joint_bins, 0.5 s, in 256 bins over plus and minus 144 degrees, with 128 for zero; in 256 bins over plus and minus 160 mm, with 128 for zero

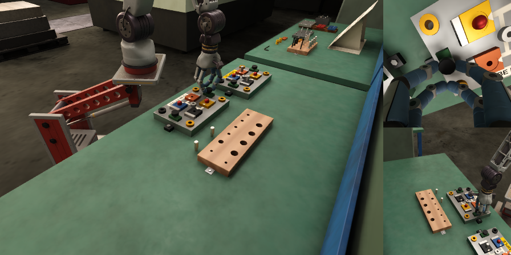R joints 33 20 133 0 28 117, 603 -214 62, -1 0 -100, -87 -50 1, 22, tips 18 -19 147, 18 19 147, -18 6 142, -18 -7 143. Torso joints 414. Base. Camera 553 -1070 503, -1 79 -61, 100 3 2

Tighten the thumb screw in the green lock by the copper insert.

127 129 126 128 129 169 14 128 128 128 128 127 127 128 127 128 128 128 128 128 128 128 128
